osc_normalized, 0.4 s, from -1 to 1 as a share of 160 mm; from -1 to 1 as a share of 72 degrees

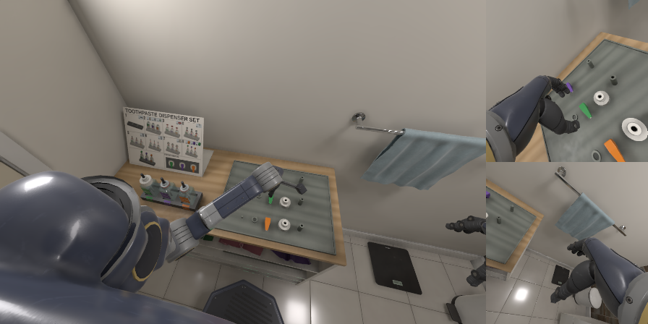R 412 -361 335, 0 0 -100, 100 9 0, 96, tips 15 -12 123, 21 106 124, 4 106 125, -13 107 122, -28 104 102. L 507 93 147, 0 0 -100, -100 -5 0, 64, tips 15 -7 124, 24 -86 125, 6 -86 125, -10 -40 66, -21 -39 59. Base. Head 26 50. Camera 102 33 771, 57 28 -77, 44 -90 0

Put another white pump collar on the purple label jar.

[0.001, -0.005, -0.002, 0.000, 0.000, 0.000, -1.00, 0.000, 0.000, 0.000, 0.000, 0.000, 0.000, 0.000, 0.000, 0.000, 0.000, 0.000, 0.000, 0.000, 0.000, 0.000, 0.132, -0.351, -0.395, -0.002, 0.002, 0.059, -0.33, 0.000, 0.000, 0.000, 0.000, 0.000, 0.000, 0.000, 0.000, 0.000, 0.000, 0.000, 0.000, 0.000, 0.000, 0.000, 0.000, 0.000, 0.000, 0.000, 0.000]
